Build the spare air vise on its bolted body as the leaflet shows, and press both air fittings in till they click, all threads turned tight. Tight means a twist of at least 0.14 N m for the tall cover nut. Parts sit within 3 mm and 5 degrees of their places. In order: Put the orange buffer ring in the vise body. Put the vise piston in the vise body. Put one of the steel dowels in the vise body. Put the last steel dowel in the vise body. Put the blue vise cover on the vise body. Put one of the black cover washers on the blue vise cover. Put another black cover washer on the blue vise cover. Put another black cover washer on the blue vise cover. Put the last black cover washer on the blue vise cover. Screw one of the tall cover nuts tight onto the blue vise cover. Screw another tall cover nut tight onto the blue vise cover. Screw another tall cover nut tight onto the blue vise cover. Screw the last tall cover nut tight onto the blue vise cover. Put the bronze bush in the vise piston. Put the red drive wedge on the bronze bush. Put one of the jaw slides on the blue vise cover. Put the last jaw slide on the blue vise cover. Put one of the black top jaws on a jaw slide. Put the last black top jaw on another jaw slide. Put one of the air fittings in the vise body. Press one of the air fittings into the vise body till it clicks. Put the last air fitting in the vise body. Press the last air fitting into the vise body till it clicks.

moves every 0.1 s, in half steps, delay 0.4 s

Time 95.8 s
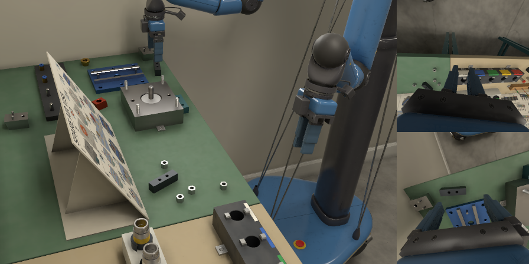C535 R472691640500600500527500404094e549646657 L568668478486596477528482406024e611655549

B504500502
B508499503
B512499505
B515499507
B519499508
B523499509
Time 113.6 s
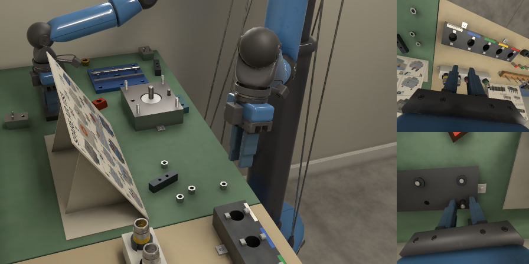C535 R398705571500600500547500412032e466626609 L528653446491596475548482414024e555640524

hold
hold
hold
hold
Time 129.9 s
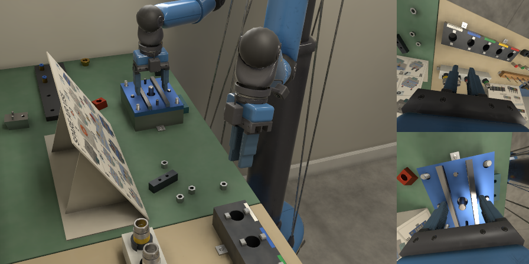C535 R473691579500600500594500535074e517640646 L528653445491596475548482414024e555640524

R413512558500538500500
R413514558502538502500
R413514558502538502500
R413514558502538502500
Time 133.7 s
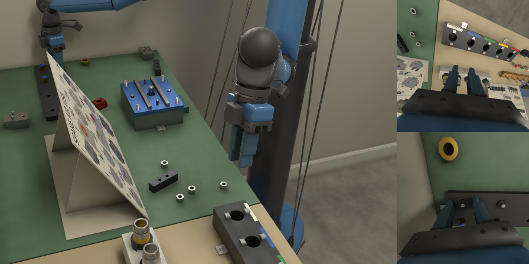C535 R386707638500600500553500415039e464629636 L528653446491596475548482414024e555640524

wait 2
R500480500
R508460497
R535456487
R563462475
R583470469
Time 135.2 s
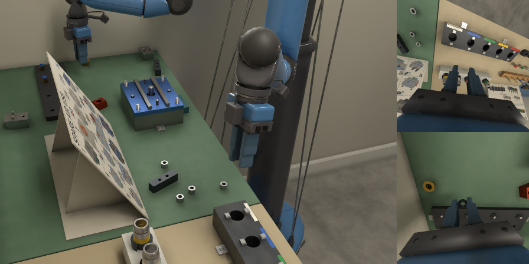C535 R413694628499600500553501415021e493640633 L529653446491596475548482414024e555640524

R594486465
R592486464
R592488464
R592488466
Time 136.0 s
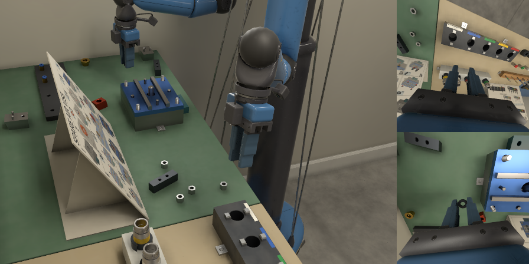C535 R454688611499600500553501415021e528639642 L528653446491596475548482414024e555640524

R552508479
R529516488
R512520496
hold
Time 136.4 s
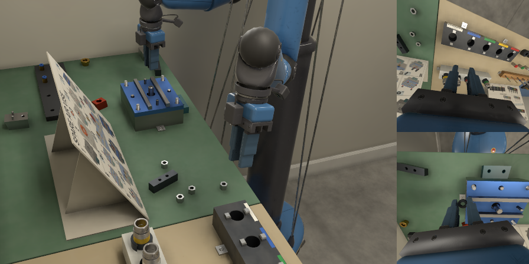C535 R473685604499600501553501416021e534635655 L529653446491596475548482414024e555640524

R502504500500498500500
hold
R500500500
hold
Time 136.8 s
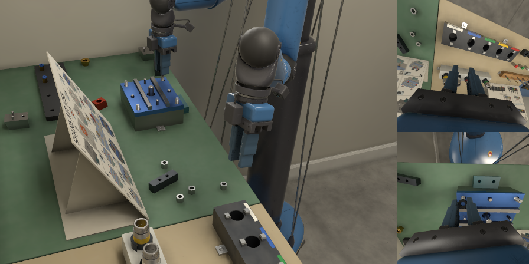C535 R481688601500600500553500415021e533634661 L528653446491596475548482414024e555640524

hold
R498500500
R498504498
R498508498
R500508500
R500508502
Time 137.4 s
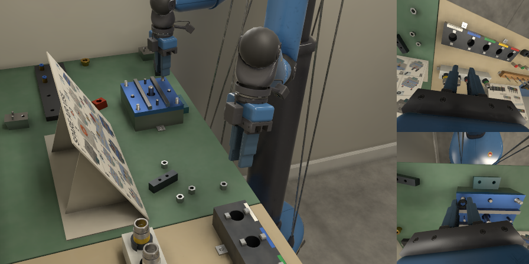C535 R481688601500600500554500416021e533634662 L528653446491596475548482414024e555640524

R500510502
R500510500
R500510500
R500510500
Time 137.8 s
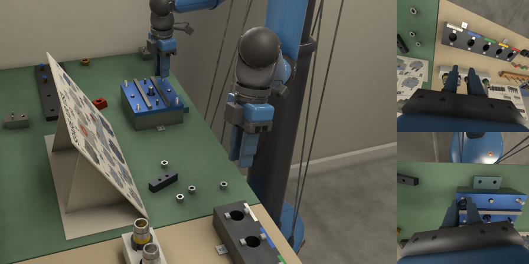C535 R480690601500600500554500416021e533634661 L528653446491596475548482414024e555640524

R500508500
R500508500
R500510500
hold
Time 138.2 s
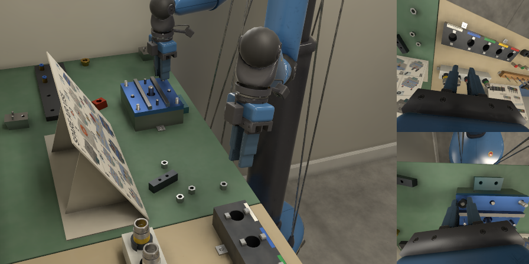C535 R481692601500600500554500416021e533634661 L529653446491596475548482414024e555640524

R500502498
hold
hold
R498500500500500500510
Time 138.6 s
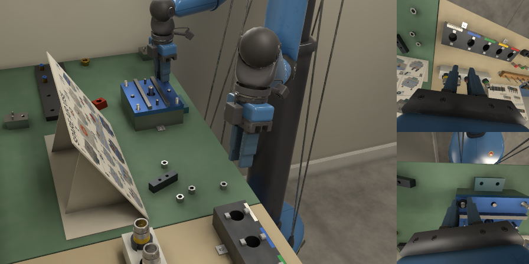C535 R481694601500600500554500416021e533634661 L528653446491596475548482414024e555640524

hold
hold
hold
hold
R500500500
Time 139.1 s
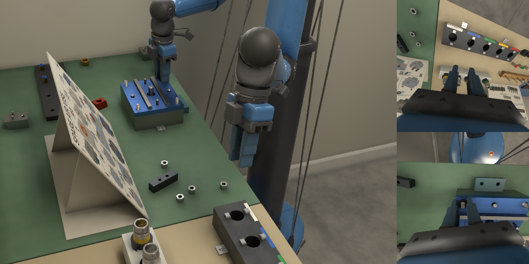C535 R481694601500600500554500416021e533634661 L528653446491596475548482414024e555640524

hold
hold
R502480500
R496460501500500500514
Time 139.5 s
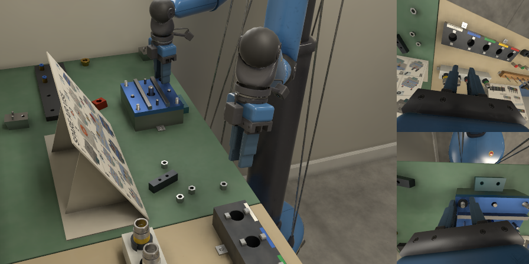C535 R480694601500600500554500416031e533634661 L528653446491596475548482414024e555640524

R467454498
R437460496
R416476493
R404494492
R398502493
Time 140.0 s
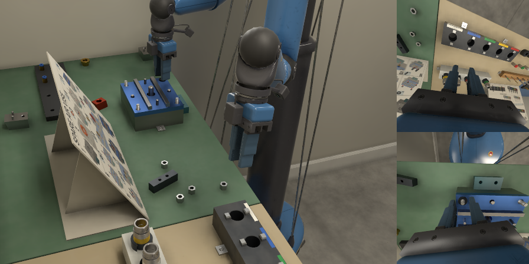C535 R480690601500600500554500416031e533634661 L528653446491596475548482414024e555640524

R399504495
R400508495
R402512493
R402516493
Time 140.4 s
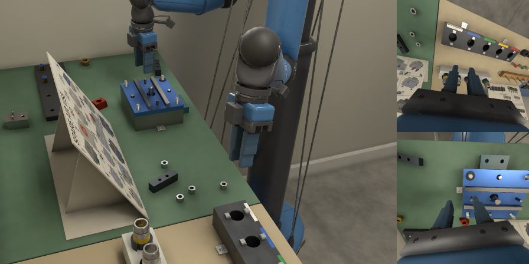C535 R463685600500600500554500416045e526639647 L529653446491596475548482414024e555640524

R402520493
R402522493
R404524492
R406524494
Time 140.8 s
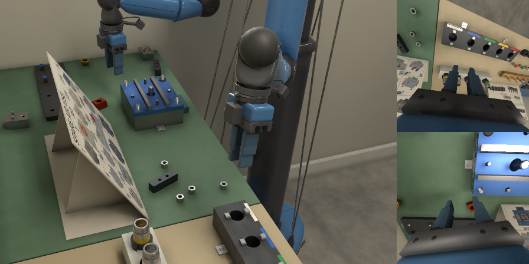C535 R441687599501600500554500416045e510641635 L528653446491596475548482414024e555640524

R415522495
R431524495
R451528496
R475526497
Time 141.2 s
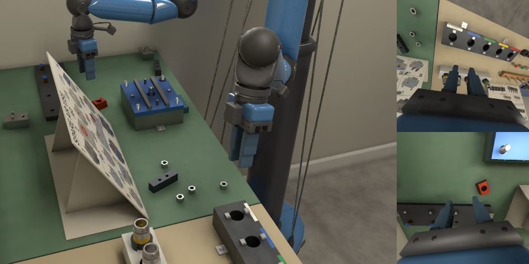C535 R419692597501600500554500416045e492639627 L528653445491596475548482414024e555640524

R492522499
R500512500
hold
hold
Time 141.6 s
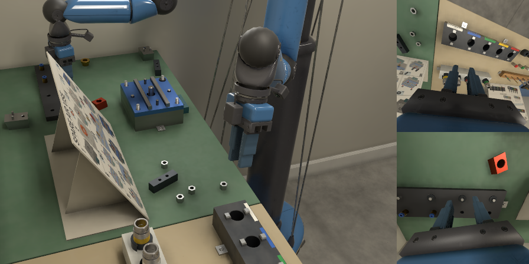C535 R403697597501600500554500416045e478635623 L528653446491596475548482414024e555640524

hold
hold
R502516498
R502530498
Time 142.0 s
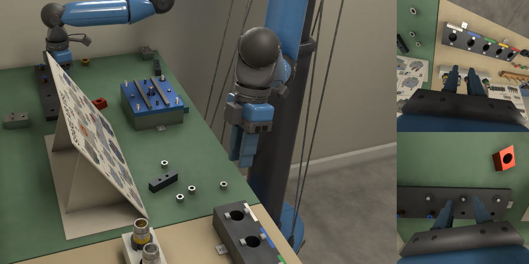C535 R402700597500600500554500416045e477634623 L528653446491596475548482414024e555640524

R502530500
R502522500
R502512500
hold
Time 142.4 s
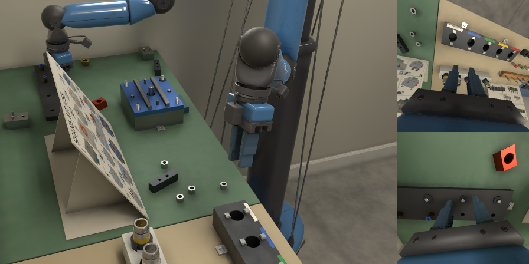C535 R402703596500600500554500416045e477634623 L528653446491596475548482414024e555640524

hold
R500500500500500500466
hold
hold
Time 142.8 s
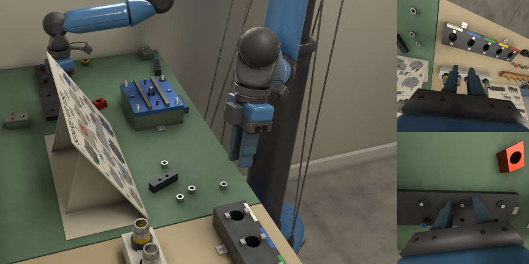C535 R402707596500600500554500416045e477634622 L528653446491596475548482414024e555640524

hold
hold
hold
hold
hold
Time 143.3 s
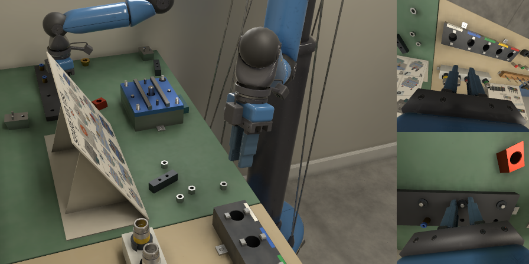C535 R402707596500600500554500416022e476634622 L528653446491596475548482414024e555640524

R502478500
R508456497
R537450489
R570452481
R589460474
R595468471
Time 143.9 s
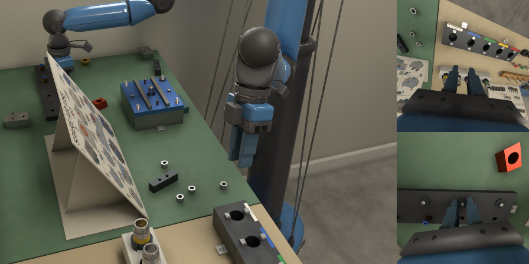C535 R402704596500600500554500416021e477634623 L528653446491596475548482414024e555640524

R597472469
R597474469
R597476471
R599476471
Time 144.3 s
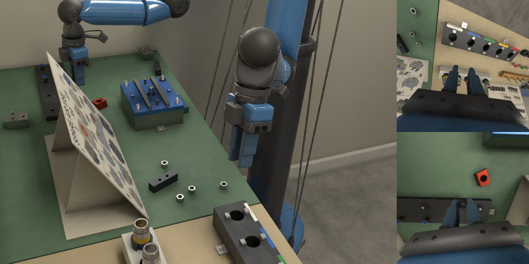C535 R418694591499600500554501416021e488638625 L528653446491596475548482414024e555640524

R601478471
R601482469
R601488469
R601492471
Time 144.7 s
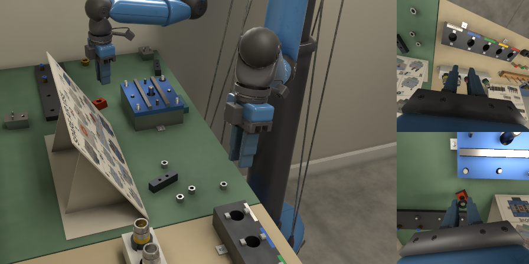C535 R439688585499600501554501416021e502641629 L528653446491596475548482414024e555640524

R601496471
R601498469
R597500469
R593502472
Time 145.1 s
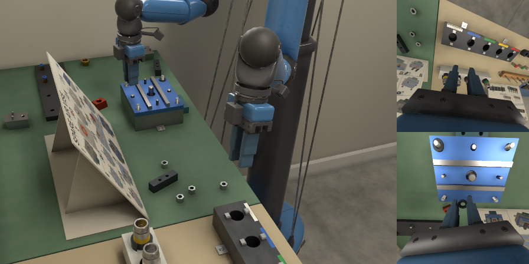C535 R461684578499600501554501416021e511641636 L529653446491596475548482414024e555640524

R577508476
R558514482
R533520490
R514522496
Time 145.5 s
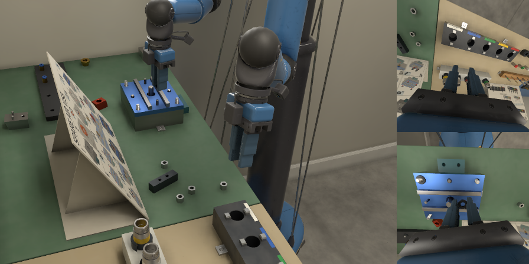C535 R483684571499600501554501416021e513641643 L528653446491596475548482414024e555640524

R504514499
hold
hold
hold
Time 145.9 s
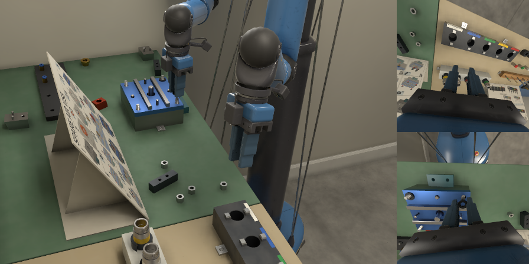C535 R493687567500600500554501416021e512641644 L528653446491596475548482414024e555640524

hold
R500502500
R500506500
R500510500
R500510500
R500508500
